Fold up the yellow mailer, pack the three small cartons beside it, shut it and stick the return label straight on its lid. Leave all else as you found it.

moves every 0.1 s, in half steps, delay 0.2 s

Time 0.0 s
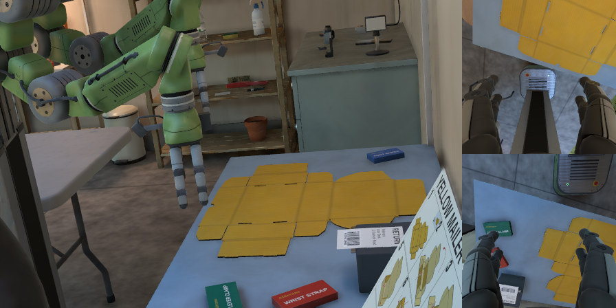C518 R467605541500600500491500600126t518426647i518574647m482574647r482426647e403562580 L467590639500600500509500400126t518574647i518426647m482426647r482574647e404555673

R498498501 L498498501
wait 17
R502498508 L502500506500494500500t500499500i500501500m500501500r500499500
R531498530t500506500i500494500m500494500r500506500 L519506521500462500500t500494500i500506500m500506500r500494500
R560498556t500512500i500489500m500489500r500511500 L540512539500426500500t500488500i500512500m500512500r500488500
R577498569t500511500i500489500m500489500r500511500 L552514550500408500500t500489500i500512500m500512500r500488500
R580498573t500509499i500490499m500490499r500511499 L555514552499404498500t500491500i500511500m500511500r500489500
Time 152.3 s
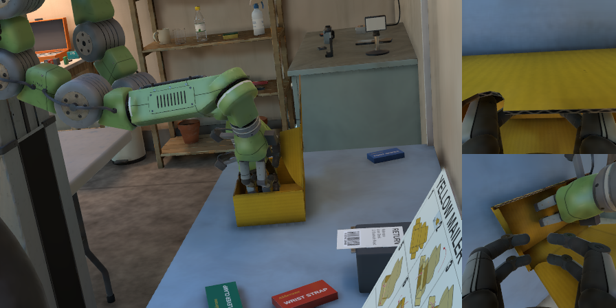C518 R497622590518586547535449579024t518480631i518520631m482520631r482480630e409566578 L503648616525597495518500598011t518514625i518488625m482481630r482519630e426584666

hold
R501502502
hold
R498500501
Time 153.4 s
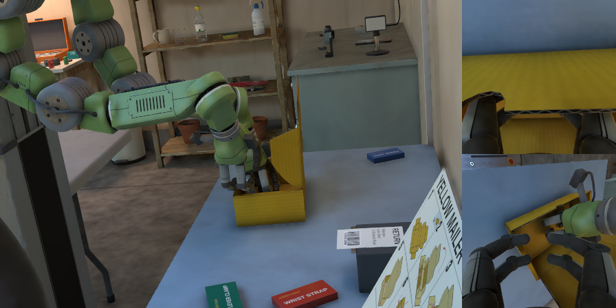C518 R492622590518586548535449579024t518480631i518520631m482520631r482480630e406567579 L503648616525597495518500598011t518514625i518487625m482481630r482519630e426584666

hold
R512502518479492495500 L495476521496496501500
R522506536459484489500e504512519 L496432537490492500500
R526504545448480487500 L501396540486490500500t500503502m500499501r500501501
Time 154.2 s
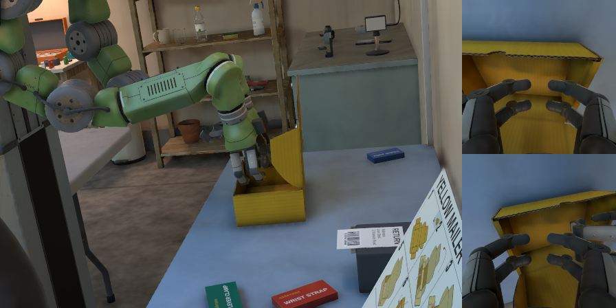C518 R498625598521597512517484597024t518480631i518520631m482520631r482480630e408569584 L504627628524596486514511598023t518520630i518481630m482481631r482519631e422582672

R518566529482494495500 L541488610485532517500
R511586524 L543492611485534517500
R505590518 L543492609487536516500
R500570510 L550488601487536509500
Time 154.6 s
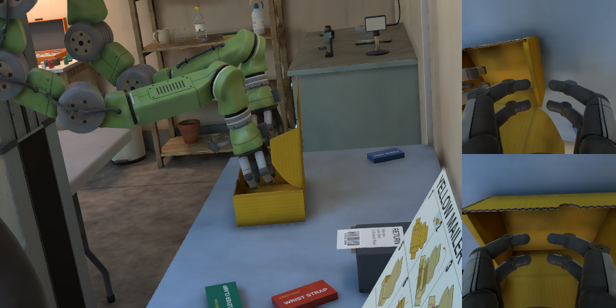C518 R502637604525597497511501599024t518480631i518520631m482520631r482480630e412572588 L511623649507595471533525591024t518520630i518480631m482480631r482520631e432579677

R497544502 L561484589488534501500
R496530498 L578492551483534492500
R498526497 L588502505478532489500
R495528496i500501501 L575508454479524490500
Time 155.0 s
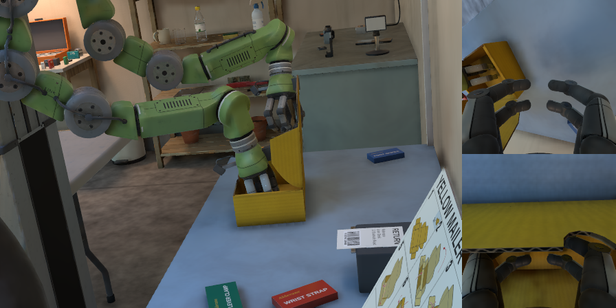C518 R503647606526597497511500599023t518480630i518519630m482520631r482480630e413574589 L524621666496592460554536576024t518520630i518480631m482480630r482520631e451572684

Ri500501502 L547510427485514493500
Rt500500502i500499502m500497499r500503499 L486510444494500499500e480522482
R493524497t500503500i500494499m500492496r500508496 L433504476499488503500e427550489
Rt500506500i500491498m500488494r500512495 L413504482501480509500
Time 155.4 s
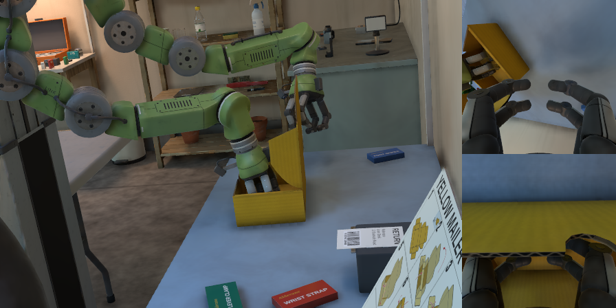C518 R504648605525597497510501599022t518480628i518518627m482519630r482481630e414574589 L531623657494586450563542565024t518520630i518480631m482481630r482520631e460568683

L425502469505474514500m500498501
R489522498502500499500i500496500m500498499r500503499 L444498454505470518500
Rt500500503i500502503m500504502r500497502 L454496444503464522500m500497501
Rt500498504i500505504m500506504r500494503 L469494437502458521500
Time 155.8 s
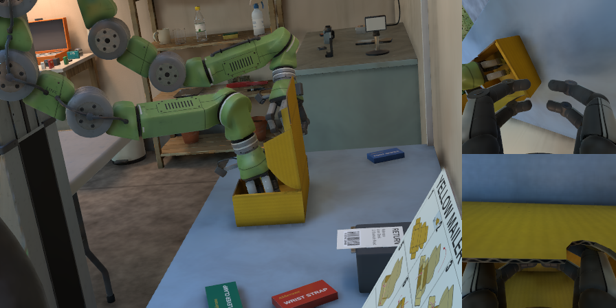C518 R503648606526597497510501599009t518485625i518510625m482509625r482491626e414574589 L519623652495587450549546574024t518520630i518480631m482481630r482520631e445576681

Ri500506504m500506503r500494503 L482492435501454519500
Rt500496505r500495502 L492494432501452519500
Ri500507505m500503501 L505496433501452519500
Ri500508505m500503501r500498501 L526498439500456517500
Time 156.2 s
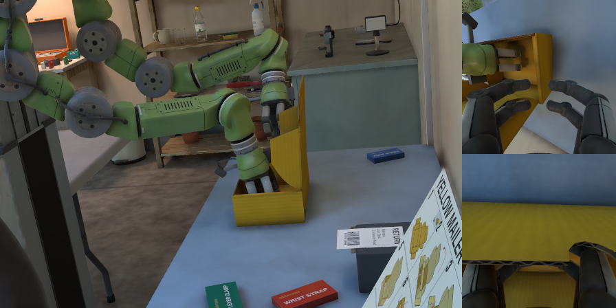C518 R503648605526597497510500600009t518486625i518511625m482515629r482484629e414574589 L514621640499586450516550585024t518520630i518480631m482480631r482520631e439577677

Rt500495505r500498501 L541502450497464514500
L531502471497478507500
R492520498
Rr500499500
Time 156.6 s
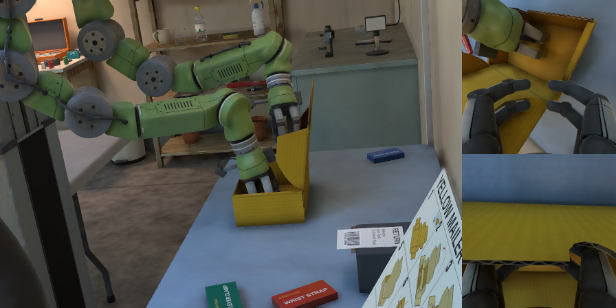C518 R503648606526597497510500600010t518486625i518511625m482518630r482482630e414574589 L520622629503586449489551585024t518520630i518480631m482479631r482520631e443575674

hold
Rm500501500 L500500500
Ri500507505
hold
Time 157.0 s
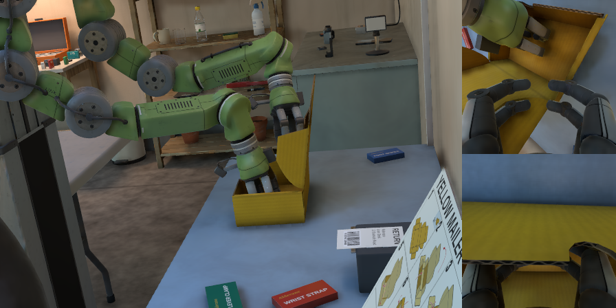C518 R503648606526597497510500600010t518486625i518512625m482519630r482481630e414574589 L521621629504586449489551585024t518520630i518480631m482479631r482520631e443575674

L493500500
L458500507
L420502514m500500501
L399504523
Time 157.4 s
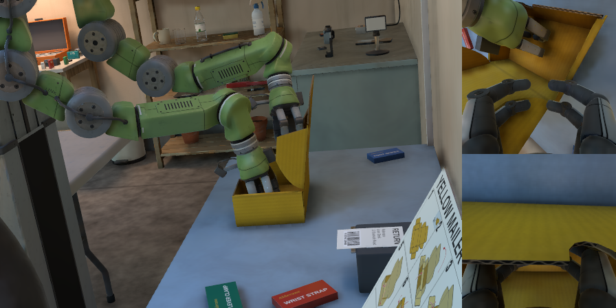C518 R503648606525597497510500600010t518486625i518512625m482519630r482481630e414574589 L518621630504586449488551585024t518520630i518480631m482479631r482520631e440576674

L404504527
L440504519m500501499
L477502506
hold
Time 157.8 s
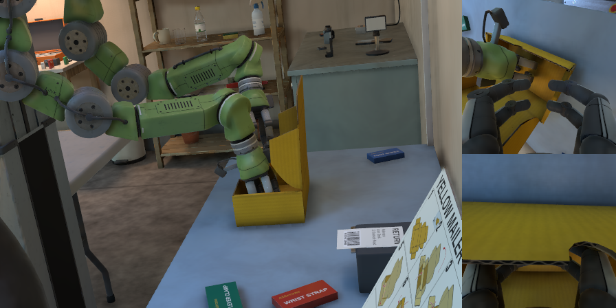C518 R503648606526597497510500600011t518485626i518512626m482519630r482481630e414574589 L500622635505586449488551585024t518520630i518480631m482479631r482520631e422580678

hold
hold
hold
hold
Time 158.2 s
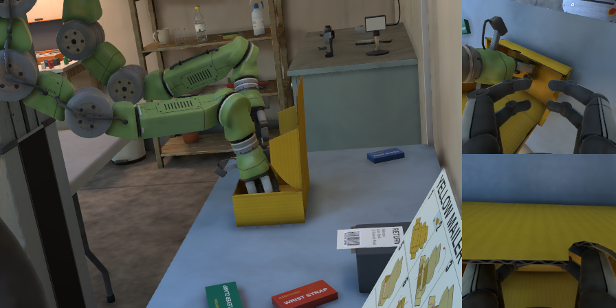C518 R503648606526597497510500600011t518485626i518512626m482519630r482481630e414574589 L500622635504586449488551585024t518520630i518480631m482480630r482520631e422580678

R488476496 L506498527521510498500
R482430495 L514494556539520497500
R488394496t500497502i500504502m500501501r500499501 L518488568549526498500
R483392492 L513488569551526497500
R476406468501502504500r500499500 L514488570551526497500
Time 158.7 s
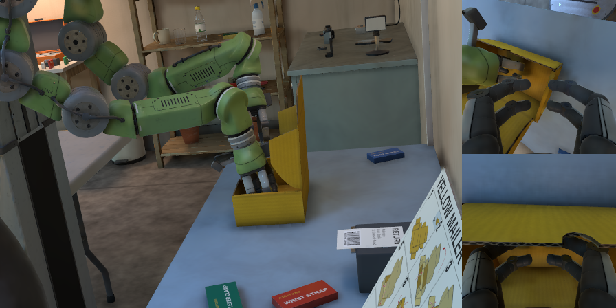C518 R502639605526597497510500599021t518481630i518518630m482519630r482481630e410572588 L502622642501593464497536593024t518520630i518480631m482480630r482520631e427578677

R468428439501502509500 L514490566548524496500
R464456413502504511500i500501500 L508494540532516497500
R463480400502506513500 L501498516
R461492393501506516500
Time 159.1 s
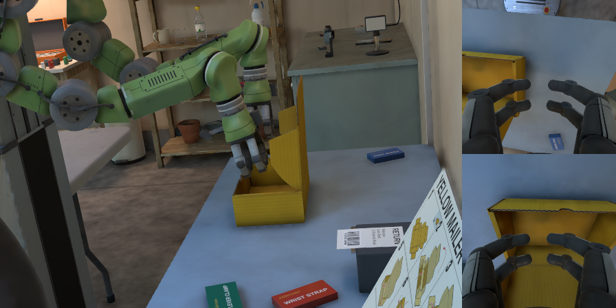C518 R496621594522597498512500599024t518480631i518519630m482520631r482480630e405568585 L505620657500600498515502599024t518520630i518480631m482480630r482520631e432575675

R461492393502504513500
R461492393502504513500
R459492395500506514500
R459492395500506514500
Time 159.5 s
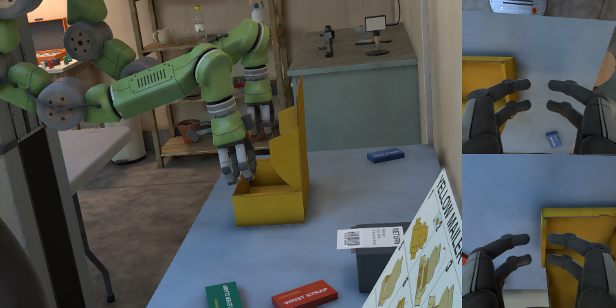C518 R489619575514599499514499599024t518480631i518520630m482520631r482480630e403566581 L505620658500600500516500599024t518520630i518480631m482480630r482520631e432575675

R461492393502504513500
R461492393502504513500
R462494402499504513500
R476494437498504508500
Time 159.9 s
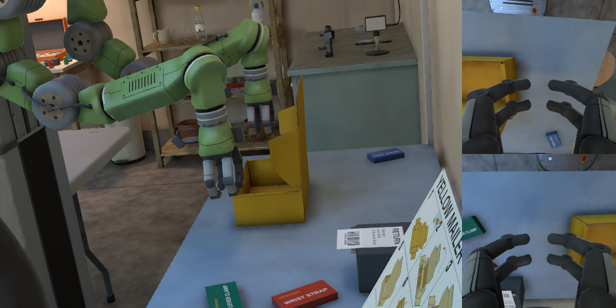C518 R481618553505600501518499598024t518480631i518520630m482520631r482480630e406564577 L505620658500600500516500599024t518520630i518480631m482480630r482520631e432575675

hold
hold
hold
hold
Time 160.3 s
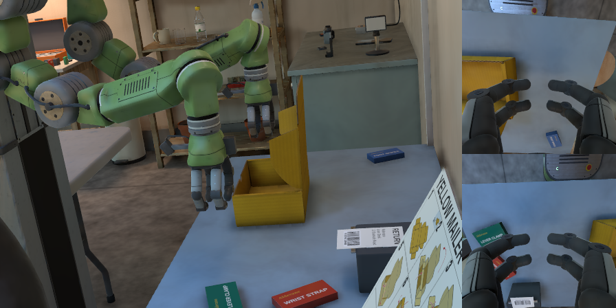C518 R477617542500600501520499598024t518480631i518520630m482520631r482480630e407563575 L505620658500600500516500599024t518520630i518480631m482480630r482520631e432575674

hold
R497500499
hold
hold
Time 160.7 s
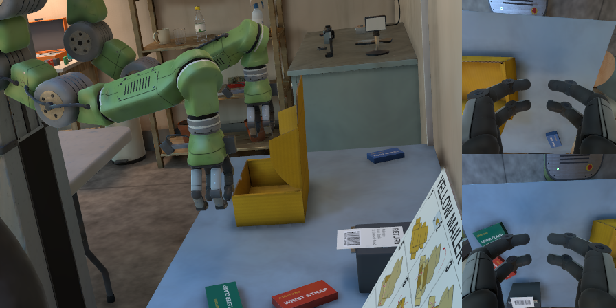C518 R477617542500600500520500598024t518480631i518520630m482520631r482480630e407563575 L505620658500600500516500599024t518520630i518480631m482480630r482520631e432575674

hold
hold
R497496502
hold
R498498501
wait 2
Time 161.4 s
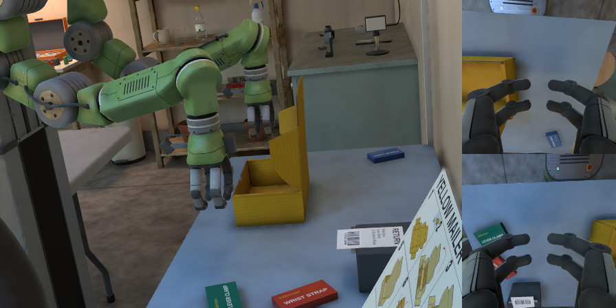C518 R476617542500600500520500598024t518480631i518520630m482520631r482480630e407563575 L505620658500600500516500599024t518520630i518480631m482480630r482520631e432575674

B503501500
B511504500
L500500500 B523508500
B535512500
B545515500
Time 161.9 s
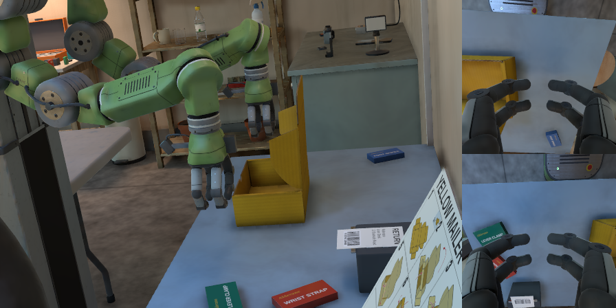C518 R478617542500600500520500598024t518480631i518520630m482520631r482480630e412563575 L507619658501600500516500599024t518520630i518480631m482480630r482520631e436575675

B550517500
B551517500
B549516500
B544514499
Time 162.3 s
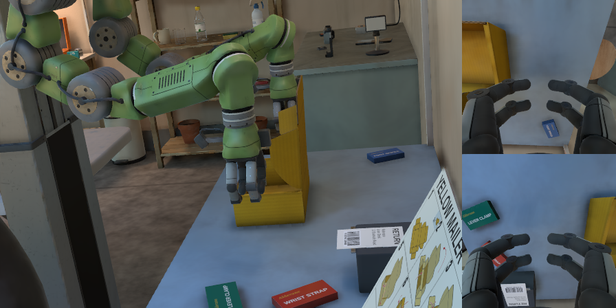C518 R503617546500600500520500598024t518480631i518520630m482520631r482480630e432563578 L531621661500600500516500599024t518520630i518480631m482480630r482520631e457575678

B534512499
B522508500
B510504501
hold
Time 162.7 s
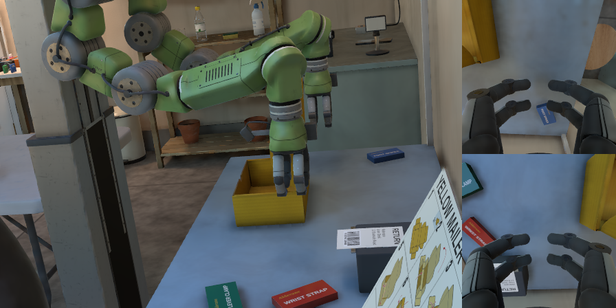C518 R517617547500600500520500598024t518480631i518520630m482520631r482480630e447563580 L546621663500600500516500599024t518520630i518480631m482480630r482520631e472575680

hold
hold
hold
hold
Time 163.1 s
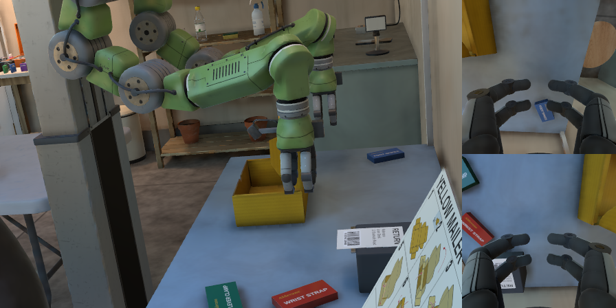C518 R517617548500600500520500598024t518480631i518520630m482520631r482480630e448563580 L546620663501600500516500599024t518520630i518480631m482480630r482520631e473575680

hold
hold
hold
hold
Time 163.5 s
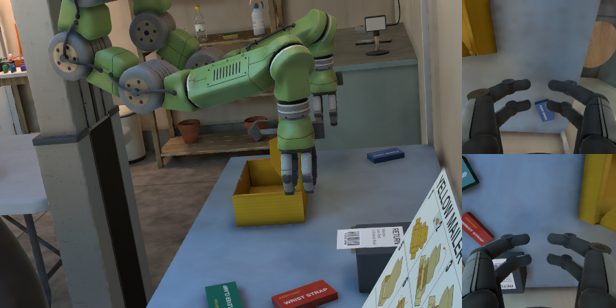C518 R518617548500600500520500598024t518480631i518520630m482520631r482480630e449563580 L547620663500600500516500599024t518520630i518480631m482480630r482520631e473575680

hold
Lt500501502i500498502m500498502r500501502
Lt500511510i500488510m500488510r500512510
Lt500528517i500469517m500469517r500531517
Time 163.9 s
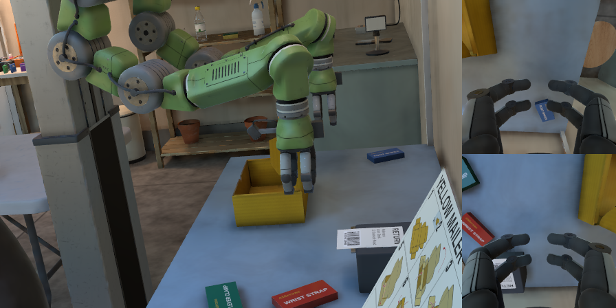C518 R518617548500600500520500598024t518480631i518520630m482520631r482480630e449563580 L546620663500600500516500599024t518520630i518480631m482480631r482520631e473575680

Lt500542514i500455514m500455514r500545514
Lt500537507i500459506m500459506r500541506
Lt500527499i500475499r500525499
Lm500489498
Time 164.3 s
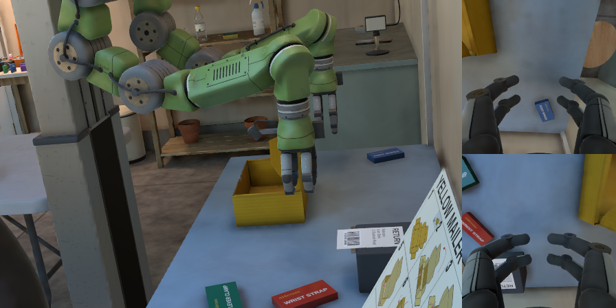C518 R518617548500600500520500598024t518480631i518520630m482520631r482480630e448563580 L547620663500600500516500599096t518555648i518443649m482443649r482557649e473575680

Lm500497499r500503499
hold
L517498500500496500500t500490500i500504500m500505500r500496500
L554498502500484500500t500486500i500510500m500510500r500490500
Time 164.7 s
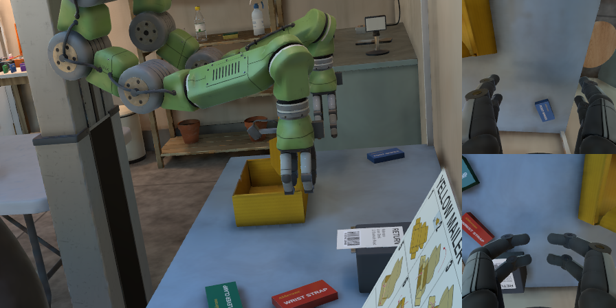C518 R518617548500600500520500598024t518480631i518520630m482520631r482480630e449563580 L547620663500600500516500599126t518574646i518427647m482426647r482573647e473575680

L583502501500476500500t500488500i500511500m500511500r500489500
L594510503500474500500t500492499i500510499m500511499r500490499
L593520502501474497500t500495500i500510499m500511499r500490499
L589532502501476497500t500496500i500510500m500511500r500489500
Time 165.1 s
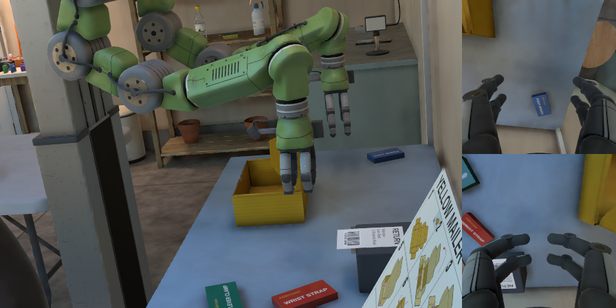C518 R518617548500600500520500598024t518480631i518520630m482520631r482480630e449563580 L559621663499600500504500600107t518560647i518437647m482437647r482563647e487572678

L582542502501476497500t500495500i500511500m500512500r500488500
L580548503501476497500t500494500i500511500m500506500r500489500
L564540502499482496500t500493500i500504500m500505500r500495500
L534520501t500492500i500504500m500504500r500496500
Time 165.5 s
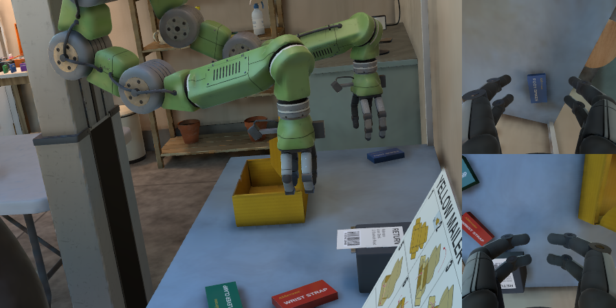C518 R518617548500600500520500598024t518480631i518520630m482520631r482480630e448563580 L579630663498600500484499599085t518553646i518452647m482452647r482548647e504565676

Lt500501500i500506500m500507500r500494500
Lt500489500i500524497m500524497r500476497
Lt500499500i500501500m500501500r500500501
Lt500497500r500506500
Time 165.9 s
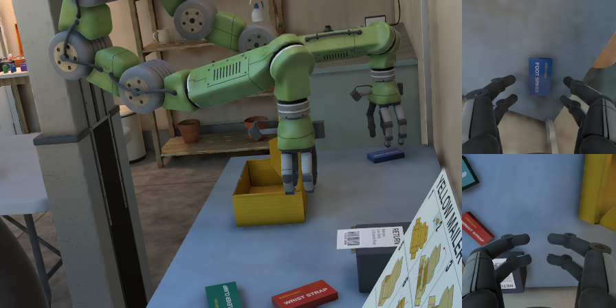C518 R518617548500600500520500598024t518480631i518520630m482520631r482480630e448563580 L584633663500600500481500598075t518548647i518457647m482457646r482542647e508563676

Lr500512501
hold
Lm500498500
L497512502500498500500t500495500i500505500m500505500r500495500
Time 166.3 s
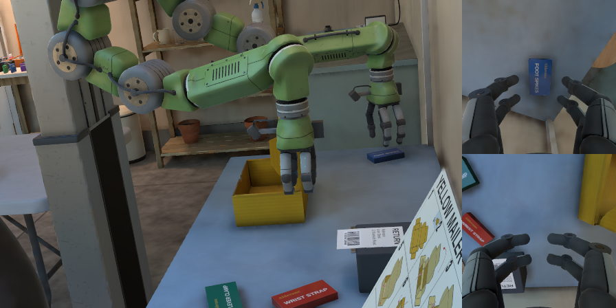C518 R518617548500600500520500598024t518480631i518520630m482520631r482480630e448563580 L584633663500600500481500598071t518544647i518457647m482458647r482543647e508563676

L494542502i500505500r500495500
L491560501t500495500i500505500r500495500
L494552502t500495500i500505500m500505500r500495500
L498532501t500495500i500505500m500505500r500495500
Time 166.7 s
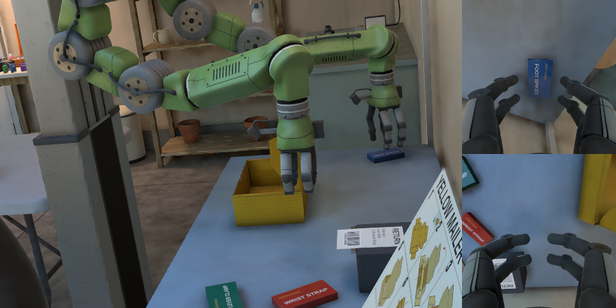C518 R518617548500600500520500598024t518480631i518520630m482520631r482480630e448563580 L583640663500600500480500598063t518540647i518461647m482461647r482539647e508564676

Lt500495500i500505500m500505500r500495500
Lt500495500i500505500m500505500r500495500
L496500501t500495500i500505500m500505500r500495500
L496500501t500495500i500505500m500505500r500495500
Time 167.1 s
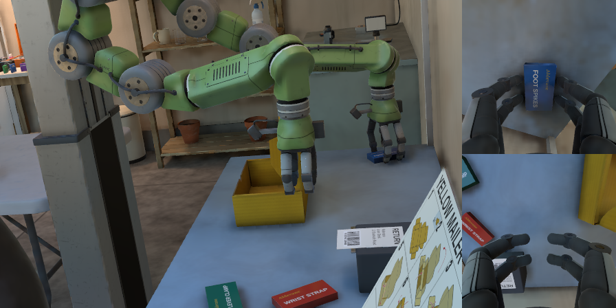C518 R518617548500600500520500598024t518480631i518520630m482520631r482480630e448563580 L584644663500600500480500598053t518534647i518465647m482466647r482535647e509564676

Lt500495500i500505500m500505500r500495500
Lt500499500i500502500m500501500r500495500
Lt500496499i500505499m500505499r500495499
Lt500490497i500514496m500514496r500486496
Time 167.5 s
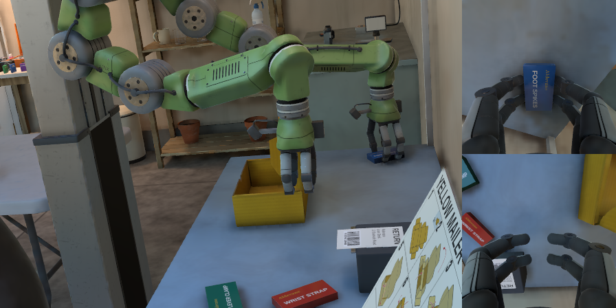C518 R518617548500600500520500598024t518480631i518520630m482520631r482480630e448563580 L583644663500600500480500598044t518530647i518470647m482470647r482530647e509564676

Lt500484495i500523493m500523493r500478493
Lt500483495i500525492m500525492r500476493
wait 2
L487460502
L470424502500502500500
L440426500500506500500
L411454501500512500500
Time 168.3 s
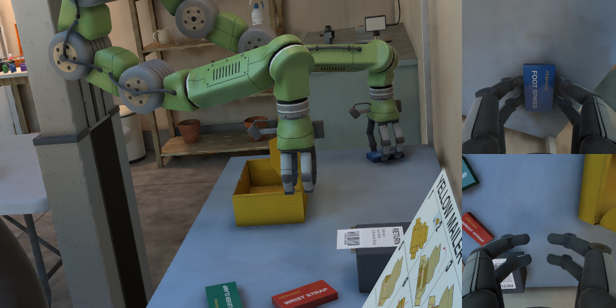C518 R518617548500600500520500598024t518480631i518520630m482520631r482480630e448563580 L582640664500600500480500598042t518529646i518470646m482471646r482529646e504566676

L396474501501514502500
L393478500501514502500e410536511
L395480499499512503500e413532511
L393480500499512503500
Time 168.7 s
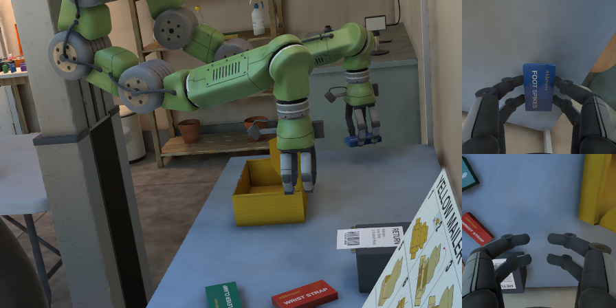C518 R518617548500600500520500598024t518480631i518520630m482520631r482480630e448563580 L564630664501600500488500599042t518529646i518470646m482471646r482529646e485575678

L395480502499514503500
L393482500499514503500
L393480500499514503500
L393480500501514502500
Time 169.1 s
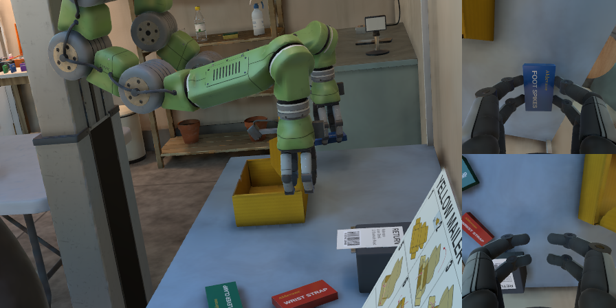C518 R518617548500600500520500598024t518480631i518520630m482520631r482480630e449563580 L542626663501600500497500600042t518529646i518470646m482471646r482529646e465579682

L393480500501514502500
L393480500499512503500
L393480500499512503500
L401482500499512503500
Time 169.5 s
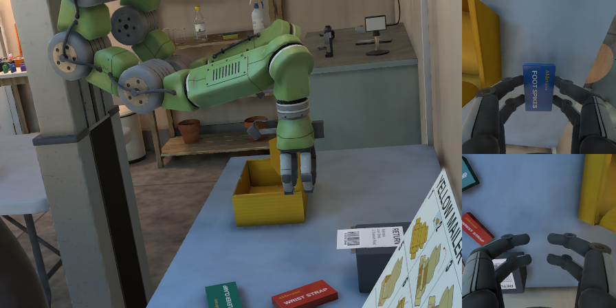C518 R518617548500600500520500598024t518480631i518520630m482520631r482480630e449563580 L517622663501600500508500600042t518529646i518470646m482471646r482529646e445577687

L436488503499508503500
hold
L496498501
hold
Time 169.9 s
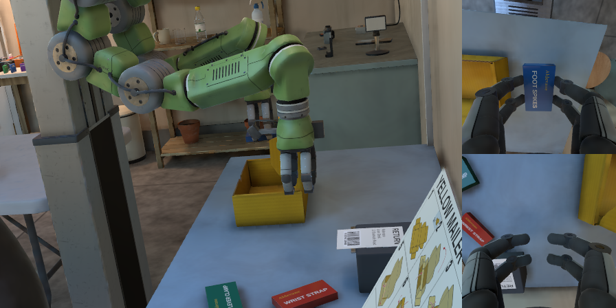C518 R518617548500600500520500598024t518480631i518520630m482520631r482480630e449563580 L504619663501600500513500599042t518529646i518470646m482471646r482529646e434574692

hold
hold
hold
L492500457500502500500e518504505
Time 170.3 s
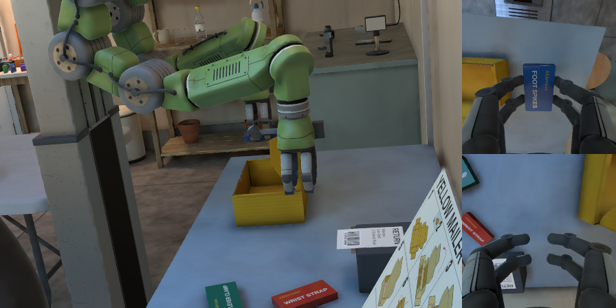C518 R518617548500600500520500598024t518480631i518520630m482520631r482480630e449563580 L504619663500600500513500599042t518529646i518470646m482471646r482529646e434574692

L486500413500504500500e538506506
L484500392500504500500
L486498391500504500500
L490498390
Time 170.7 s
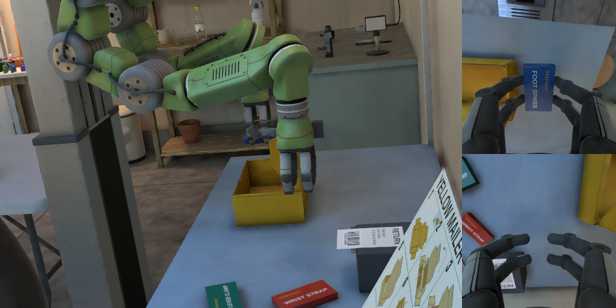C518 R518617548500600500520500598024t518480631i518520630m482520631r482480630e449563580 L502620652500600500515500599042t518529646i518470646m482471646r482529646e441575692

L493500391
L497504393
L502514394
L511538410
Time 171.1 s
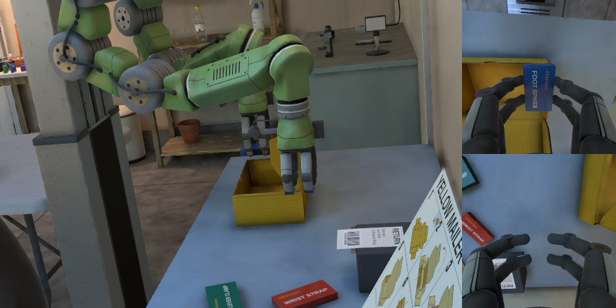C518 R518617548500600500520500598024t518480631i518520630m482520631r482480630e449563580 L501620629500600501516499599042t518529646i518470646m482471646r482529646e452574683

L516564428
L514588457
L509594482
L503576498
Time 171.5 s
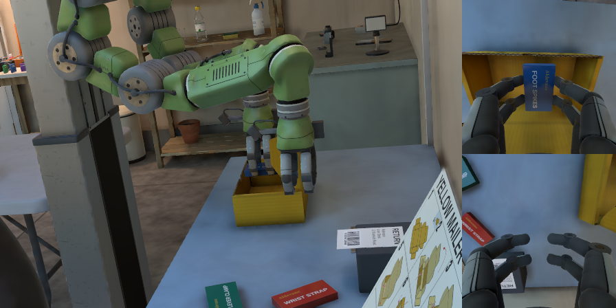C518 R518617547500600500520500598024t518480631i518520630m482520631r482480630e449563580 L503630612499600501516499599042t518529646i518470646m482471646r482529646e459577673

L501546502
L499518503
hold
hold
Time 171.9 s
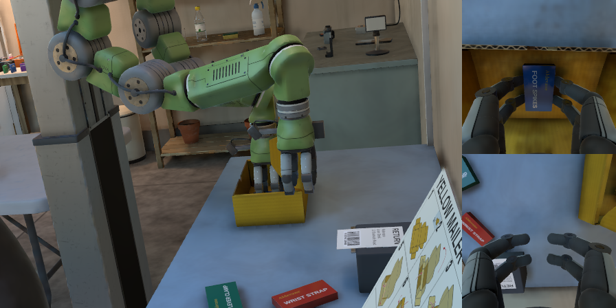C518 R518617548500600500520500598024t518480631i518520630m482520631r482480630e449563580 L504644610500600501516499599042t518529646i518471646m482471646r482529646e459580672

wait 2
L498500501t500487496i500518495m500518495r500483495
Lt500496499i500506499m500506499r500494499
L498498501t500501500i500499500m500499500r500501500
Lt500501500r500501500
L498496501t500501500i500498500m500498500r500501500
L498490501t500502500i500498500m500498500r500502500
L493454505t500505500i500495500m500495500r500505500
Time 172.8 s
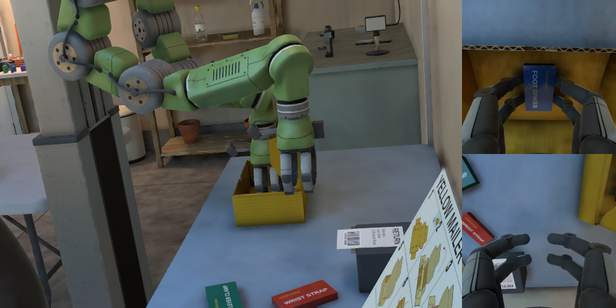C518 R518617548500600500520500598024t518480631i518520630m482520631r482480630e449563580 L504644610500600500516500599046t518531646i518469646m482469646r482531646e459580673

L488418508t500505500m500495500e495488506
L486402519
L489408534
L497436563
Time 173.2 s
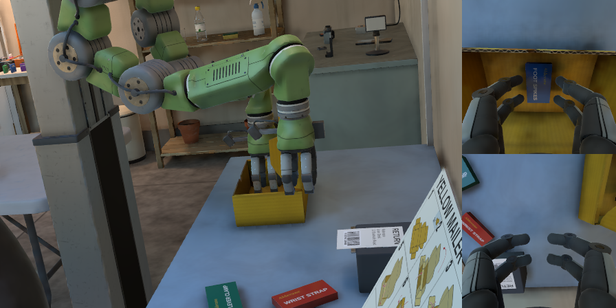C518 R518617548500600500520500598024t518480631i518520630m482520631r482480630e449563580 L503632611500600500516500599055t518536646i518464646m482465646r482535646e458578675

L502466588
L505488603
L508494606
L508498606
